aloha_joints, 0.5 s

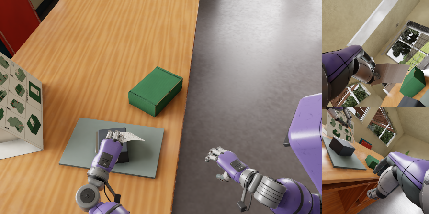R joints 52 11 -54 131 -28 -88 44, 474 24 878, 50 5 -87, 86 9 50, 50, tips 14 14 125, 21 79 126, 4 80 125, -13 80 122. L joints 67 28 6 63 115 -61 -101, 689 278 948, 78 -48 -40, -12 51 -85, 0, tips 15 -41 124, 21 -54 125, 4 -50 125, -12 -48 122. Torso joints 349. Base. Camera 110 449 1737, 59 -34 -73, -48 -88 2
[1.178, 0.487, 0.100, 1.100, 2.001, -1.059, -1.770, 0.00, 0.015, -0.041, 0.124, 0.021, -0.054, 0.125, 0.004, -0.050, 0.125, -0.012, -0.048, 0.122, 0.903, 0.189, -0.941, 2.291, -0.482, -1.543, 0.767, 0.52, 0.014, 0.014, 0.125, 0.021, 0.079, 0.126, 0.004, 0.080, 0.125, -0.013, 0.080, 0.122, 0.349, 0.000, 0.000, 0.000]

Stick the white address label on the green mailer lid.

[1.179, 0.487, 0.098, 1.101, 2.000, -1.058, -1.769, 0.00, 0.015, -0.048, 0.121, 0.021, -0.049, 0.123, 0.005, -0.045, 0.122, -0.012, -0.048, 0.122, 0.903, 0.191, -0.939, 2.291, -0.479, -1.542, 0.768, 0.53, 0.015, 0.015, 0.124, 0.021, 0.080, 0.126, 0.004, 0.079, 0.126, -0.013, 0.080, 0.122, 0.349, 0.033, -0.056, 0.054]
